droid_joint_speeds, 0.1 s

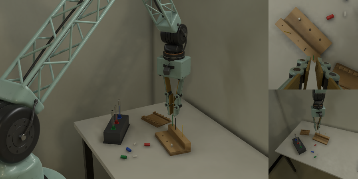R joints 58 52 87 0 41 2, 496 -749 122, 0 0 -100, 87 50 0, 14. Torso joints 160. Base. Camera -929 69 895, 84 -38 -38, -42 -91 -3

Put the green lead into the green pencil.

[0.00, 0.03, 0.01, 0.00, -0.04, 0.00, 0.92, 0.000, 0.000, 0.000, 0.00]
